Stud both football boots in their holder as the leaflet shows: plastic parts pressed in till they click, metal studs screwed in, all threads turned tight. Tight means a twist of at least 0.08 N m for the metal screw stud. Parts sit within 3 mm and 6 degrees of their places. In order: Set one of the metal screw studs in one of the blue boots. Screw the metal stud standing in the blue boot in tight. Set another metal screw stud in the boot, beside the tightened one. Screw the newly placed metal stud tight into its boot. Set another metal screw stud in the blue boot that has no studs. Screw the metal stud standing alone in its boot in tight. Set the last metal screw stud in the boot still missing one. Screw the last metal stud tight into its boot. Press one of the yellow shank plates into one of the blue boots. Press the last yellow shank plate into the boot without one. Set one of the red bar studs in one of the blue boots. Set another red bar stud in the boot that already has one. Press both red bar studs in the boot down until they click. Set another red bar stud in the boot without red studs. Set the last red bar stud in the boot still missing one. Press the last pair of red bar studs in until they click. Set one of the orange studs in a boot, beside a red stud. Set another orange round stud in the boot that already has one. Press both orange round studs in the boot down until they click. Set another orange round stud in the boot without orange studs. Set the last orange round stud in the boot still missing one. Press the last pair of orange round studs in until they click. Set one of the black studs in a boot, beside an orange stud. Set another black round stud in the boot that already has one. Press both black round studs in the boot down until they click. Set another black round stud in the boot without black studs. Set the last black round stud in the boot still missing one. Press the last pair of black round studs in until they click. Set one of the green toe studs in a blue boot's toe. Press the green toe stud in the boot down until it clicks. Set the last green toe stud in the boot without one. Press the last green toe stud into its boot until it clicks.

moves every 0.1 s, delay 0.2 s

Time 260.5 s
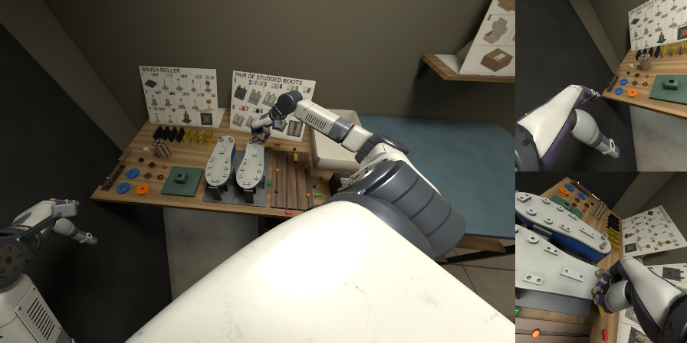C554 R502636388501600499410501543004t514532624i516558625m507544564r490541557l479541551e585591328 L389605286496598520568518429096t515512623i521394624m504394625r487393622l472396602e412626206 E460554

R500500500501559499500
R500500500501560499500
R500500500501561499500
R499500500501561498500
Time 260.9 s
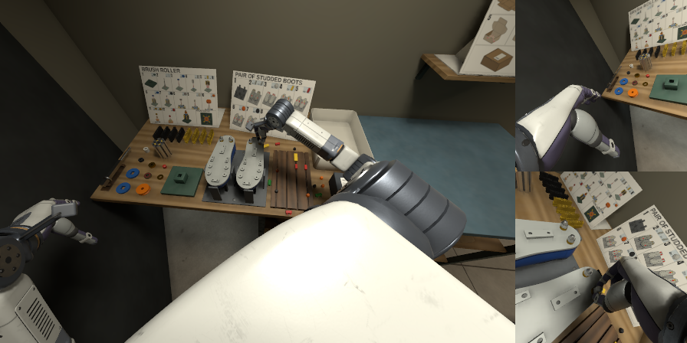C554 R502635388500600499464501593004t514533624i516559625m507545563r490542556l478541551e579605320 L389605286496598520568518429096t515512623i521394624m504394625r487393622l472396602e412626207 E460554

R499500500500561498500
R499500500500560498500
R499500500500543498500
R499500499500521498500
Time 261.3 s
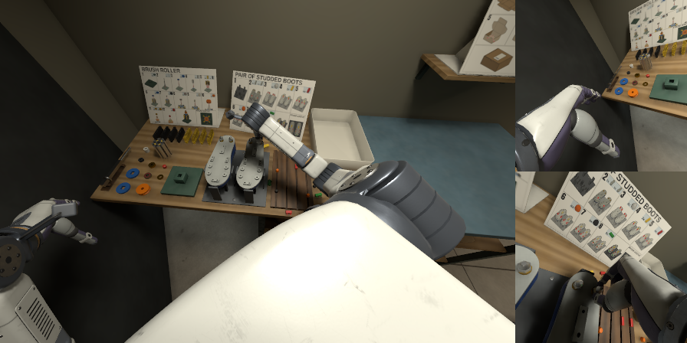C554 R502636389499600499543501590004t515533624i516559625m507545563r490542556l478541551e559616321 L389605286496598520568518429096t515512623i521394624m504394625r487393622l472396602e412626207 E460554

R500500499
hold
hold
hold
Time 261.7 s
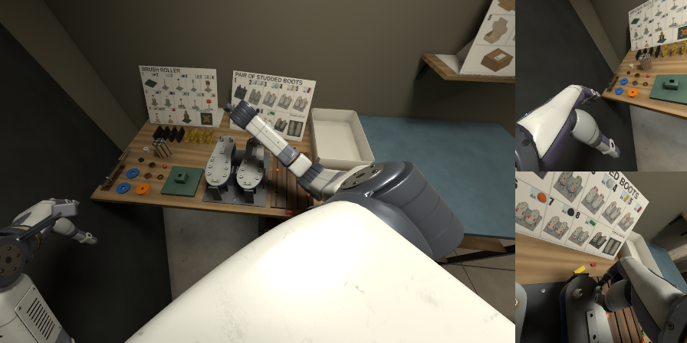C554 R502635388500600499567500575003t516533624i516559625m507545563r490542556l478541551e547617322 L389605286496598520568518429096t515512623i521394624m504394625r487393622l472396602e412626206 E460554

R499499500t501506498i501494498r500501500
Rt500501500i500499500r500501500
R500499500t500498500i500501500r500499500
R500499500500496500500t500496500i499503500r500499500
